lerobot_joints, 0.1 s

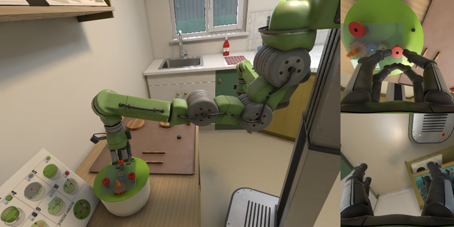R joints 48 -36 45 108 109 161 -29, 251 -384 35, 0 0 -100, 0 100 0, 126, tips 18 -74 147, 18 74 147, -18 74 147, -18 -74 147. L joints 29 24 67 16 130 135 -135, 554 459 161, 1 0 -100, 56 -83 0, 20, tips 19 18 146, 18 -18 147, -18 -5 146, -18 6 146. Torso joints 739. Base. Camera 101 812 647, 45 -74 -49, -88 -46 -12
{"right_j1.pos": 47.8, "right_j2.pos": -35.8, "right_j3.pos": 45.3, "right_j4.pos": 107.7, "right_j5.pos": 109.0, "right_j6.pos": 160.5, "right_j7.pos": -28.8, "right_grip.pos": 100, "right_thumb_x.pos": 18.4, "right_thumb_y.pos": -73.9, "right_thumb_z.pos": 146.7, "right_index_x.pos": 18.4, "right_index_y.pos": 73.7, "right_index_z.pos": 146.7, "right_middle_x.pos": -18.4, "right_middle_y.pos": 73.7, "right_middle_z.pos": 146.7, "right_ring_x.pos": -18.4, "right_ring_y.pos": -73.7, "right_ring_z.pos": 146.7, "left_j1.pos": 28.9, "left_j2.pos": 23.5, "left_j3.pos": 67.4, "left_j4.pos": 15.9, "left_j5.pos": 129.7, "left_j6.pos": 134.9, "left_j7.pos": -135.2, "left_grip.pos": 16, "left_thumb_x.pos": 18.7, "left_thumb_y.pos": 17.9, "left_thumb_z.pos": 146.5, "left_index_x.pos": 18.4, "left_index_y.pos": -18.3, "left_index_z.pos": 146.6, "left_middle_x.pos": -18.4, "left_middle_y.pos": -4.9, "left_middle_z.pos": 146.0, "left_ring_x.pos": -18.4, "left_ring_y.pos": 6.4, "left_ring_z.pos": 145.8, "t1.pos": 738.9, "forward.pos": 0.0, "left.pos": 0.0, "turn_left.pos": 0.0}

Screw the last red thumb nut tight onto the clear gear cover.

{"right_j1.pos": 47.8, "right_j2.pos": -36.1, "right_j3.pos": 46.0, "right_j4.pos": 107.5, "right_j5.pos": 108.2, "right_j6.pos": 161.3, "right_j7.pos": -29.6, "right_grip.pos": 100, "right_thumb_x.pos": 18.4, "right_thumb_y.pos": -73.8, "right_thumb_z.pos": 146.7, "right_index_x.pos": 18.4, "right_index_y.pos": 73.6, "right_index_z.pos": 146.7, "right_middle_x.pos": -18.4, "right_middle_y.pos": 73.6, "right_middle_z.pos": 146.7, "right_ring_x.pos": -18.4, "right_ring_y.pos": -73.6, "right_ring_z.pos": 146.7, "left_j1.pos": 29.4, "left_j2.pos": 23.9, "left_j3.pos": 66.5, "left_j4.pos": 17.0, "left_j5.pos": 129.0, "left_j6.pos": 136.1, "left_j7.pos": -149.0, "left_grip.pos": 17, "left_thumb_x.pos": 18.6, "left_thumb_y.pos": 18.6, "left_thumb_z.pos": 146.3, "left_index_x.pos": 18.4, "left_index_y.pos": -18.8, "left_index_z.pos": 146.3, "left_middle_x.pos": -18.4, "left_middle_y.pos": -5.6, "left_middle_z.pos": 145.9, "left_ring_x.pos": -18.4, "left_ring_y.pos": 7.0, "left_ring_z.pos": 145.7, "t1.pos": 737.0, "forward.pos": 0.1, "left.pos": -0.1, "turn_left.pos": 0.0}
